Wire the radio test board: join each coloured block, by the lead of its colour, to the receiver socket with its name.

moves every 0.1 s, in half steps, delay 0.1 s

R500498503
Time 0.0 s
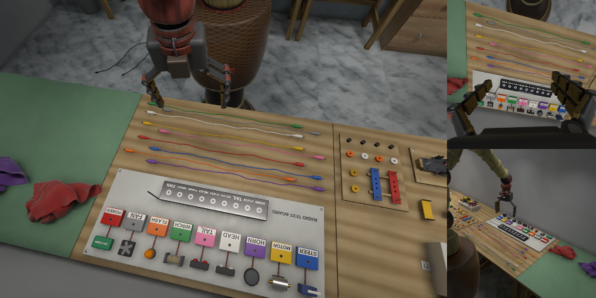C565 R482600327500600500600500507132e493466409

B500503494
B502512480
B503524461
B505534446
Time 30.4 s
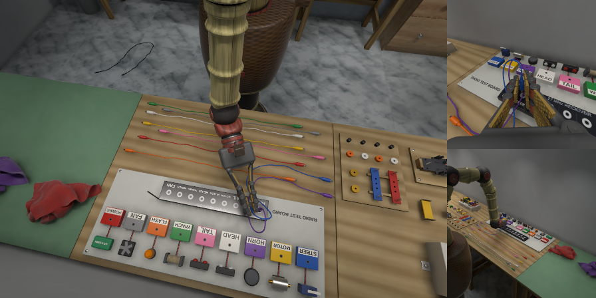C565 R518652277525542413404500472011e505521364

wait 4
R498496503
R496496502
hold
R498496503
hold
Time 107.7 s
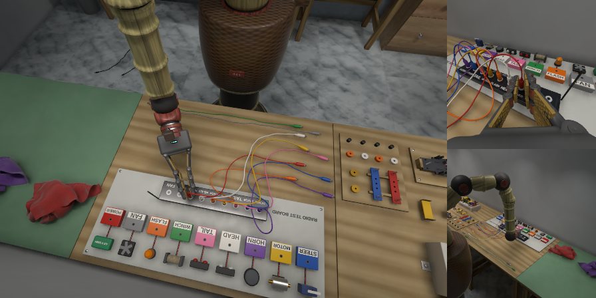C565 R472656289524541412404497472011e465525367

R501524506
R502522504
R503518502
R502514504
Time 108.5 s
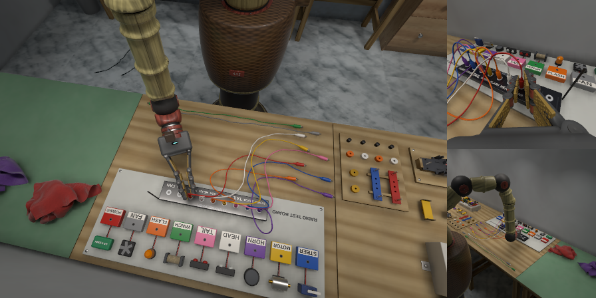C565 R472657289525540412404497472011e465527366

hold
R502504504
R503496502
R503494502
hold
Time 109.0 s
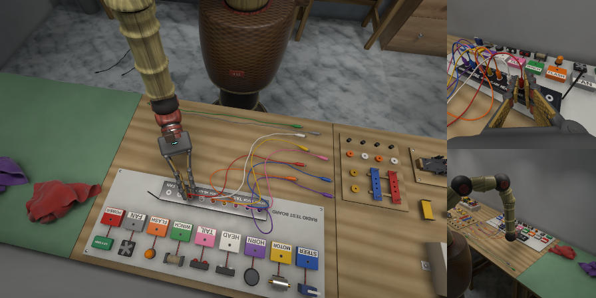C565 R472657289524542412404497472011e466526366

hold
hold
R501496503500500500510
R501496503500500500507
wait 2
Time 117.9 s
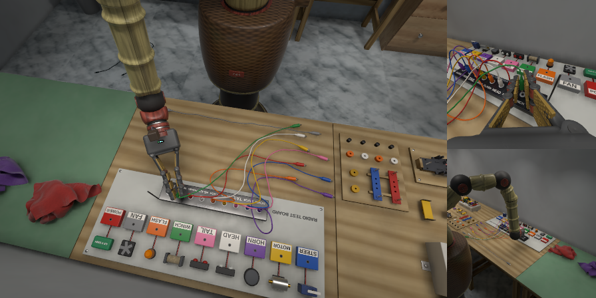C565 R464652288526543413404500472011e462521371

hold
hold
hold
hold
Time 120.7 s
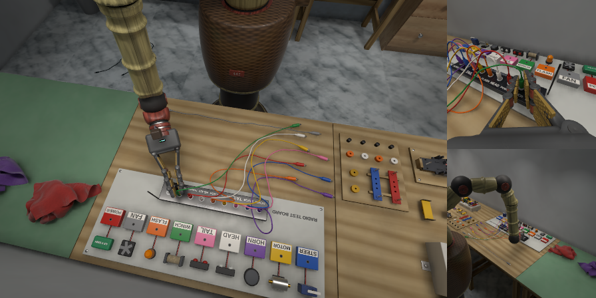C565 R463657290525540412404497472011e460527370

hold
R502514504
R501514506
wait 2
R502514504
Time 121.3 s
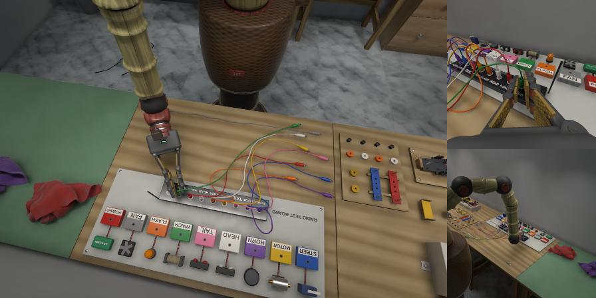C565 R463658290525541412404497472011e460528370

hold
hold
R502504504
R502496501
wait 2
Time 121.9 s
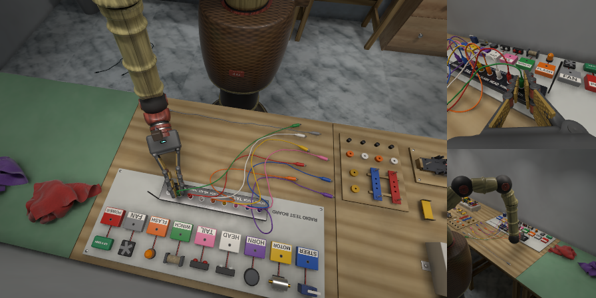C565 R463658290524542413404497472011e460527370

hold
R501496503500500500510
R501498503500500500507
hold
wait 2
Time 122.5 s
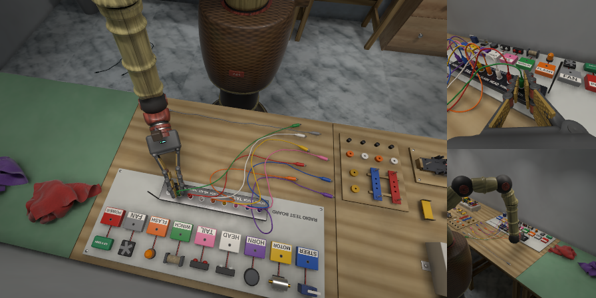C565 R463658290525542413404497472012e460527370

hold
hold
hold
hold
R500490510501500498500
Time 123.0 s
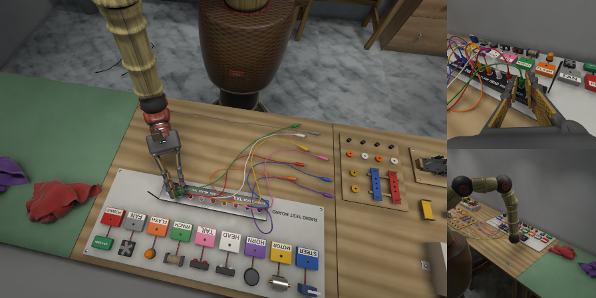C565 R463658290524542413404497472018e460527370

R497482522502500494500
R490468542503500495500
R486454559504500501506
R482438575509500504500
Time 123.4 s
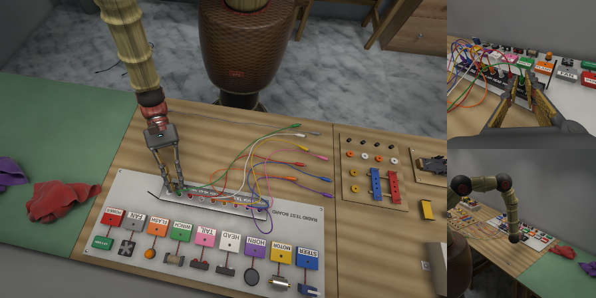C565 R462654296525543413404500472018e459523373

R481428584515496506500
R480428586524486507500
R480438586532474510500
R479458580537460516500
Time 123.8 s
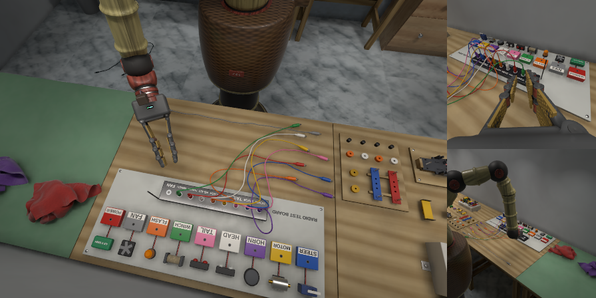C565 R457641312527554421406500467024e458505386

R480474578540450520500
R477488579542440527500
R475494585543436532500
R471504592542436538500
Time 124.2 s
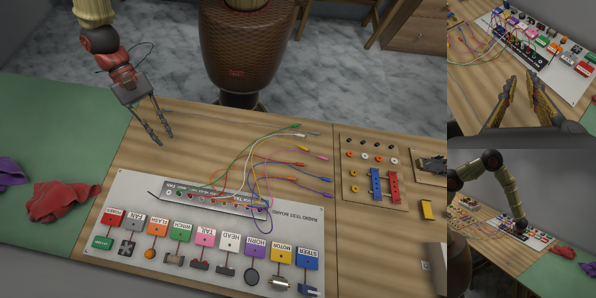C565 R453637328540577450422499437024e460491395

R468514599536440542500
R464528609531446543500
R461536616527452545500
R460544618523458545500
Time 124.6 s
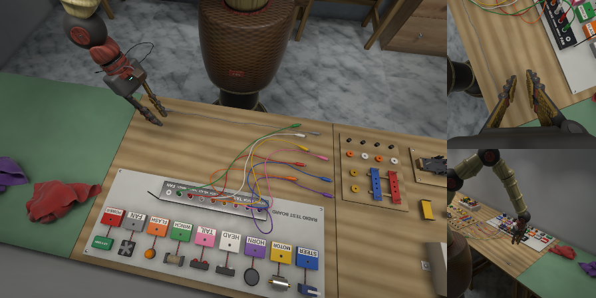C565 R446641348528595484452499412024e464485396

R463548610519462542500
R469550595513468534500
R475548575509474526500
R484538552506484516500
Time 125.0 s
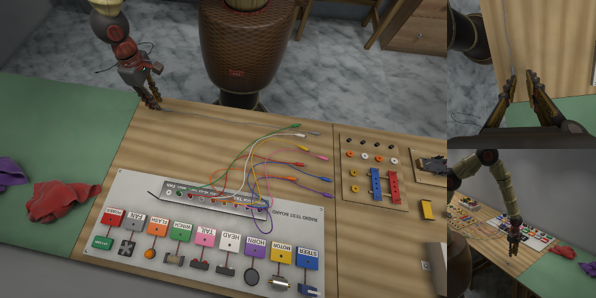C565 R438651369506600498475500403024e464484398

R493526532503490509500
R497512515
hold
hold
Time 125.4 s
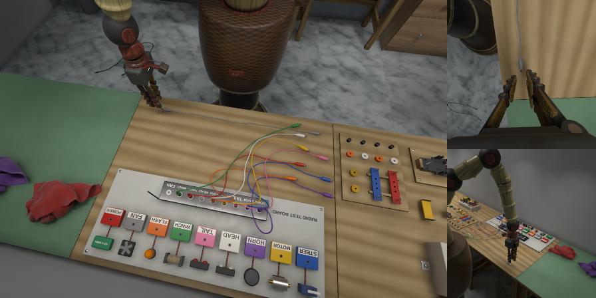C565 R436656375500600500481500402024e462487398

hold
hold
hold
hold
R512504501500500500496
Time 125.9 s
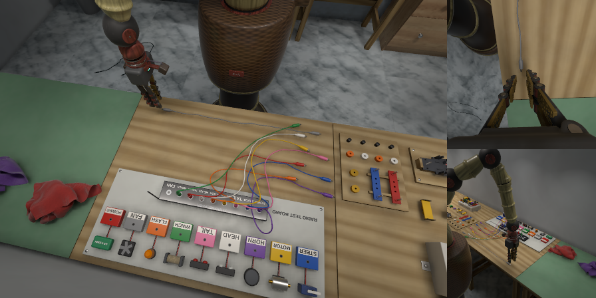C565 R436656375500600500481500402024e462487397

R523512499
R539526496
R546534493
R541540494
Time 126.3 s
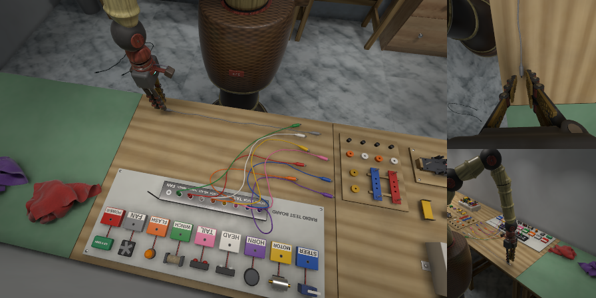C565 R442660374500600501481501402020e462489395

R528538495
R516530499
R506518502
R502506504
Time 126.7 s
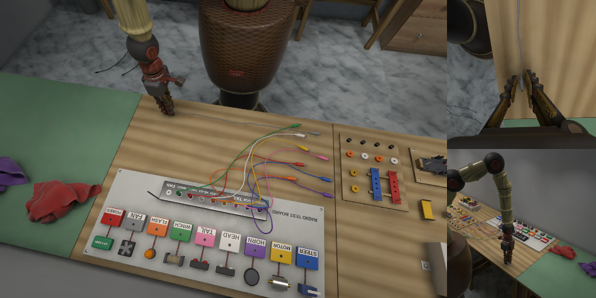C565 R446667373500600501481500402020e461495389

R502502504
hold
R503502502500500500490
R502502504500500500490
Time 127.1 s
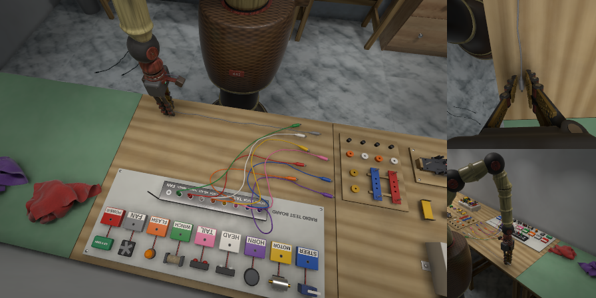C565 R446668373500600500481500402020e461496389

R502502504500500500490
hold
R503502502500500500492
R503500502500500500494
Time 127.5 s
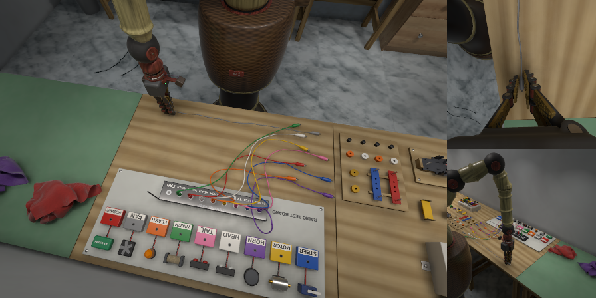C565 R446668373500600500481500402012e461496389

R503500502500500500494
R503500502500500500494
hold
hold
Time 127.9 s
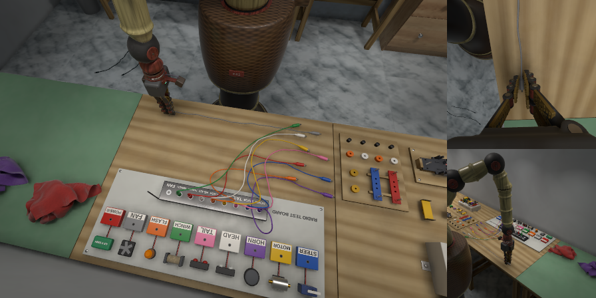C565 R446668373500600500481500402011e461496389

R503486499
R503470495501500498500
R504448481500504493500
R507434466497512486500
R509432438492522473500
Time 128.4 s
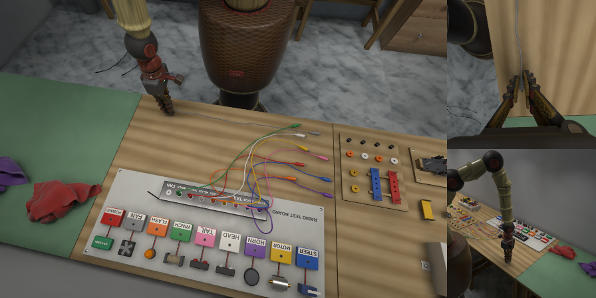C565 R447663371501600500480501402011e463492390

R512438416487530459500
R514448395479536449500
R515456387474540446500
R516460382469544447500
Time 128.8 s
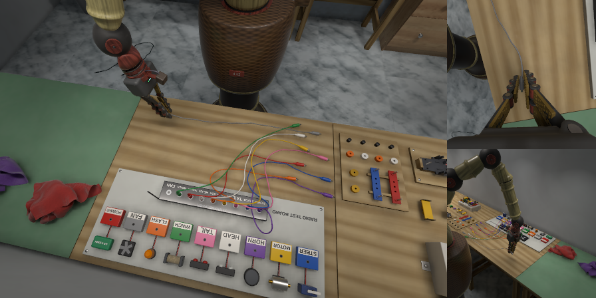C565 R449651356524597491462501408011e463489393

R515462379465546449500
R515466379463550455500
R514472381461554461500
R513482383461558468500
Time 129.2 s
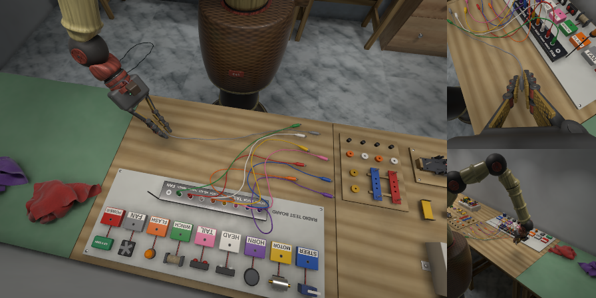C565 R452645332547579461436501423011e456497392

R509488385462562474500
R508494386463562479500
R506500392467560484500
R508512408472550491500
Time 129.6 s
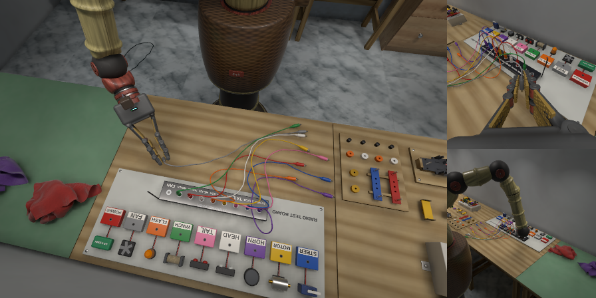C565 R454642309538557427411500454011e455506387

R507524427479538495500
R508534447485522497500
R506538463
R504530476497504501500
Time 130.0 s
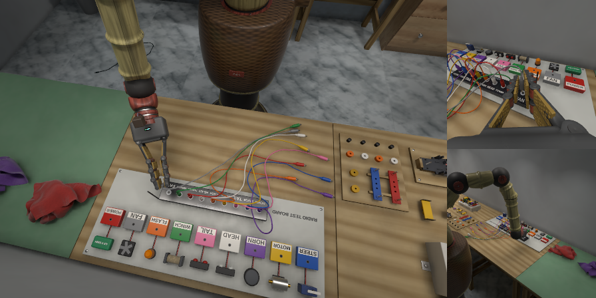C565 R455647293519543412402500479011e460517377

R505518486
hold
Re485504473
R502496501
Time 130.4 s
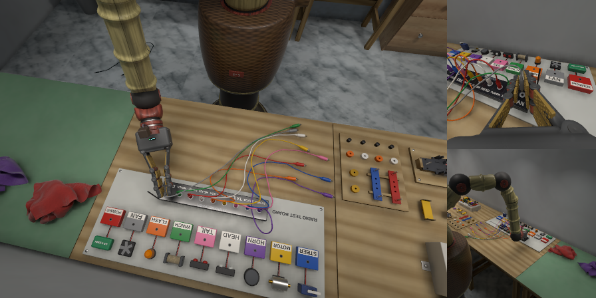C565 R455652289518542411402500480011e460522374

hold
hold
hold
hold
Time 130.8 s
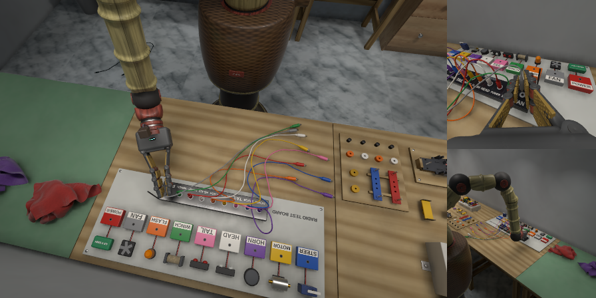C565 R455652289518542411402500480011e460522374

hold
hold
R502506501
R500514500
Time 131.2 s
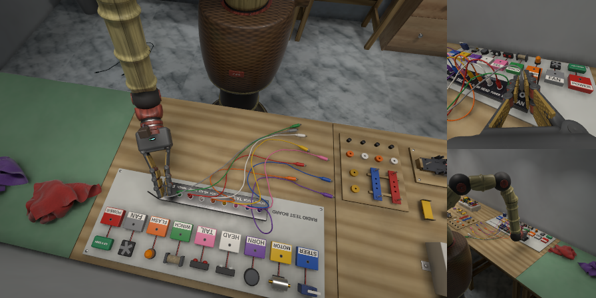C565 R455652289518542411402500480011e460522374

R501518503
R501514503
R502510504
R501508506
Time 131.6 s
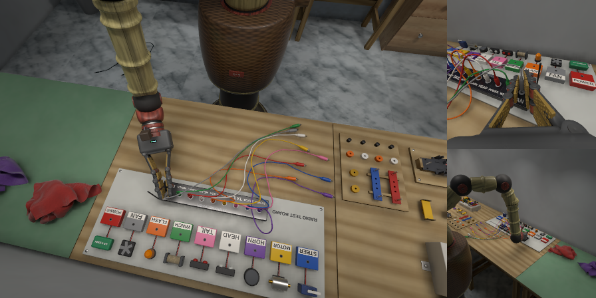C565 R455656289518542411402500480011e459525373

R502508508
R501504513501500503500
R500504517
R501504520
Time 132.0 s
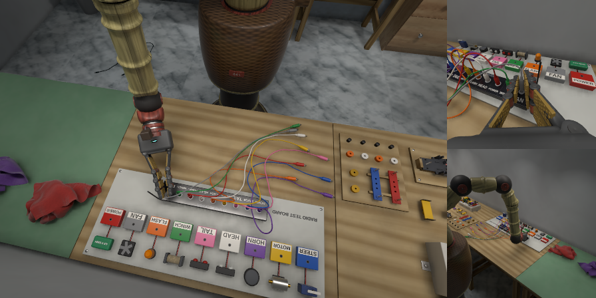C565 R455656290518541411402499480011e459526373

R500506522503500502500
R501506520
R502506518503500502500
hold
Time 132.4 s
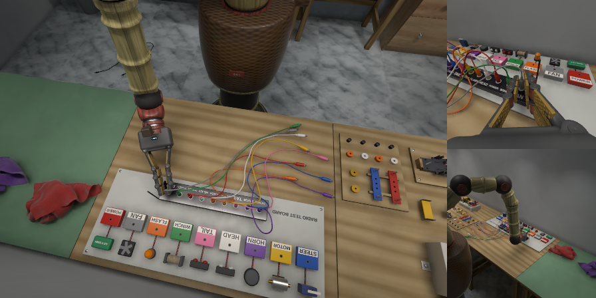C565 R455656292517541410402498480011e458526374

hold
hold
R503510502
R503518502
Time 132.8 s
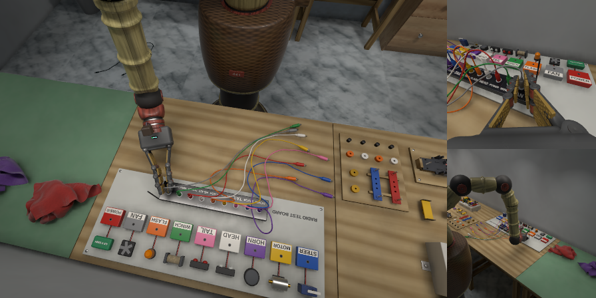C565 R454656292517541410402497480011e458526374

R502522504
R502524504
hold
R503516502
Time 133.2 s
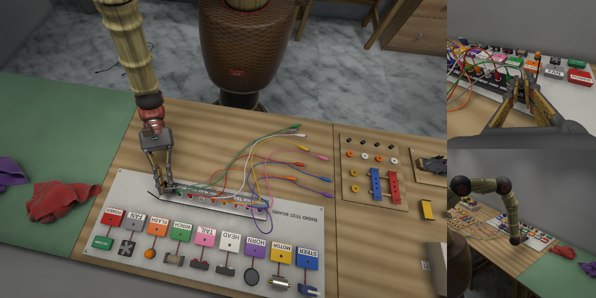C565 R455658292518540410402497480011e457528374

hold
R502516504
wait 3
R503504502
R502496501
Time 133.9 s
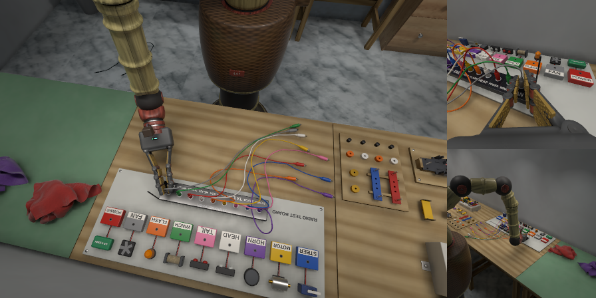C565 R455658292518540410402497480011e457528374

R502494501
hold
hold
R501494503500500500510
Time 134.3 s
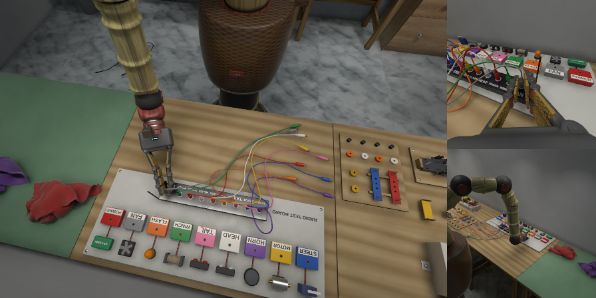C565 R455658292517542411402498480011e458527374

R501496503500500500507
hold
hold
hold
hold
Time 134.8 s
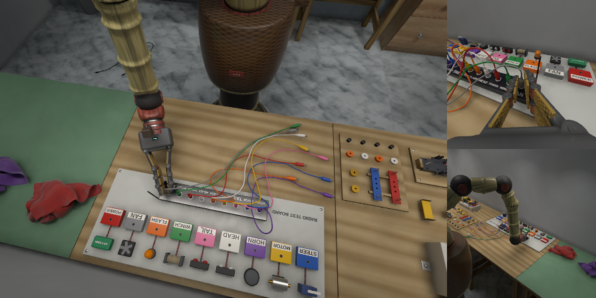C565 R454658292517542411402498480015e458527374

hold
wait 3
R502490511501500498500
R500482522501500496500
R496468541502500497500
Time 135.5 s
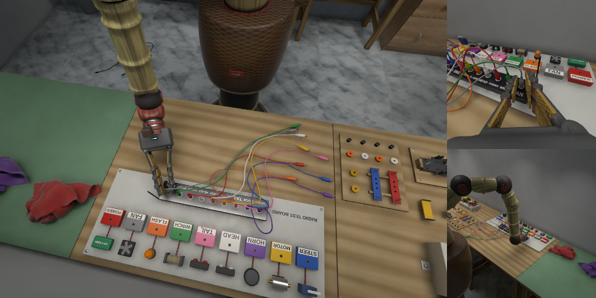C565 R454657293517542411402498480018e458526374

R492458560506500499506
R489440575509500501500
R491430584515496503500
R506430582521486505500
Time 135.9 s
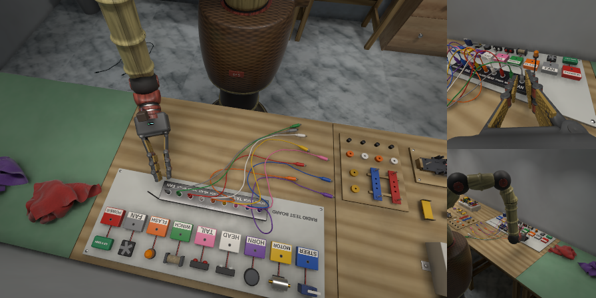C565 R453650303518545412402500480018e456516382

R528438573526474508500
R560456558529456510500
R584472548533438513500
R600486542534426518500
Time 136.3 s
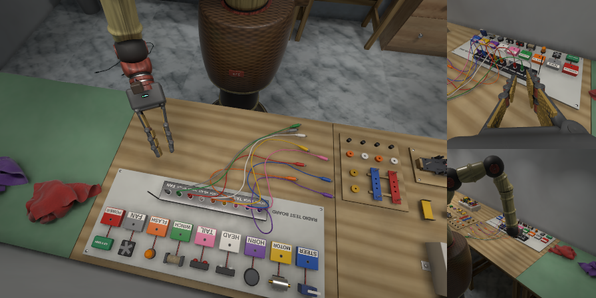C565 R457638318528559424406499465024e461497393

R606492539531422522500
R609494539528420527500
R608494538524418529500
R600494535517416529500
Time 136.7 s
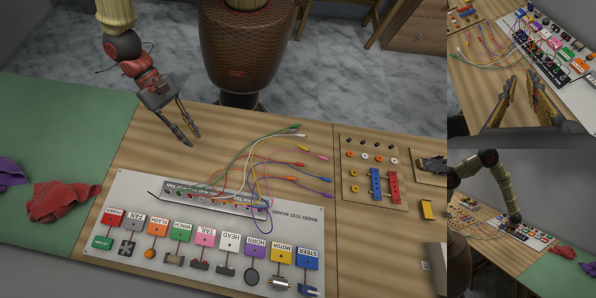C565 R477636326548578459435500424024e472487389

R591498534511416527500
R577502529507414522500
R568504525503412517500
R560508522501412513500
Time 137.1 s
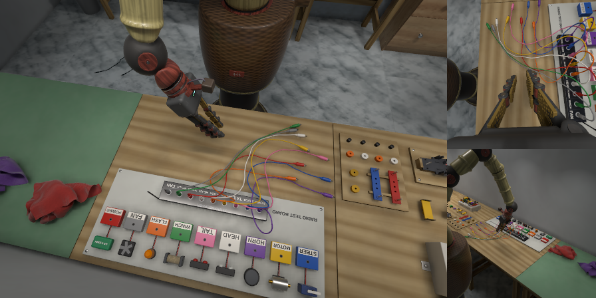C565 R496636332545589494487499401024e487483383

R557508520498412511500
R554508520496414509500
R554508520496414509500
R554508520493414510500
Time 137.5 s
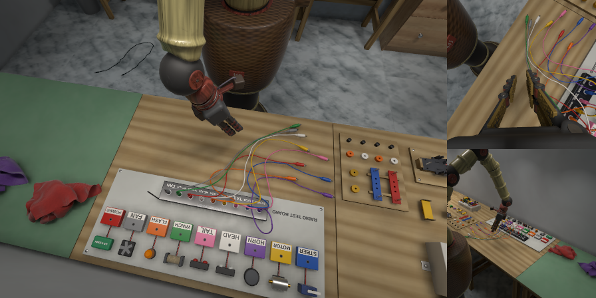C565 R507638336534592518547500412024e499484377

R554508518490414508500
R552508519489414505500
R550508520491414503500
R551508518491414503500
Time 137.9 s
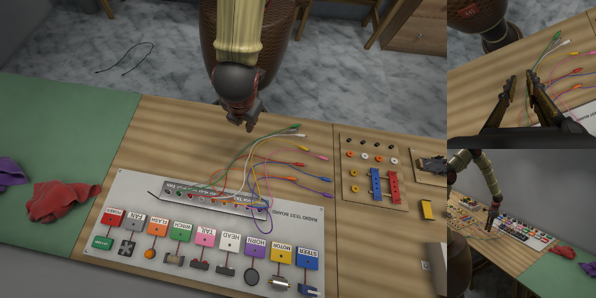C565 R518641339514595527589500454024e513484374

R552508516489414502500
R554506518488414499500
R552506519489416498500
R551508518489416495500
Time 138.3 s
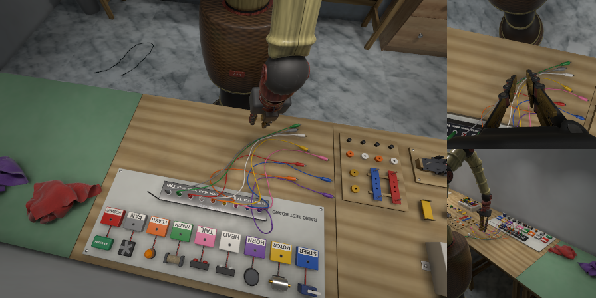C565 R529643342497597523599501512024e527483376

R552508516490414493500
R553506515491414492500
R554508518493414493500
R554508518492416490500
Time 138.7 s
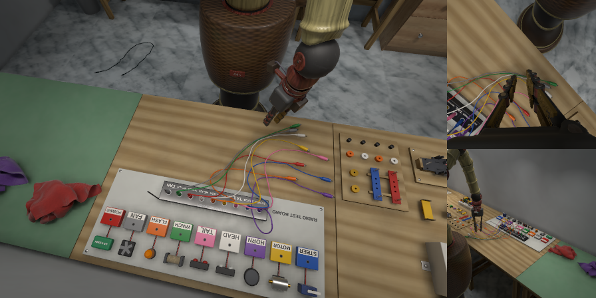C565 R540645346489599512575500566024e537481381

R554508518494416488500
R555510519496416488500
R558512518498418489500
R564518520501428488500
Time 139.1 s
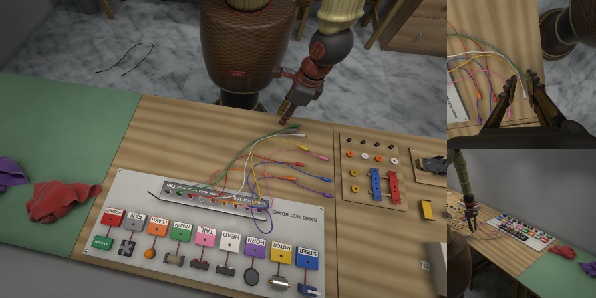C565 R551647349492600502525500597024e543481384

R568522521502438489500
R567528522501450491500
R563528522500462493500
R545522519501476496500
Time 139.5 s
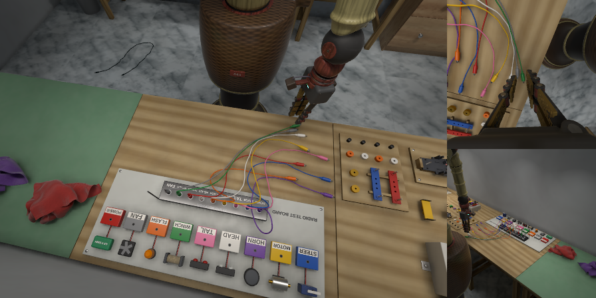C565 R565652352497600500480500598024e551484384

R529512510501486496500
R513504506
R502500504501498498500
hold
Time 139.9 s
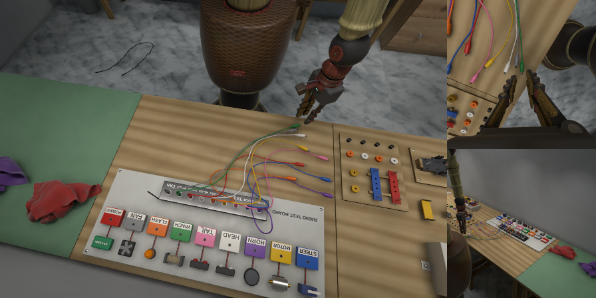C565 R572656355500600500468500595024e556487383

R499496502
hold
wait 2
R496496502
hold
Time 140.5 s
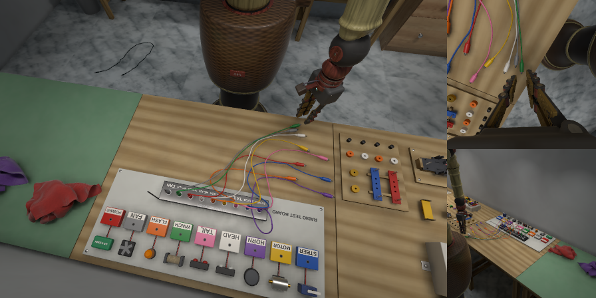C565 R572656355500600500468499595024e556487383

hold
hold
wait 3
R497512505498504499496
R495528504498506499500
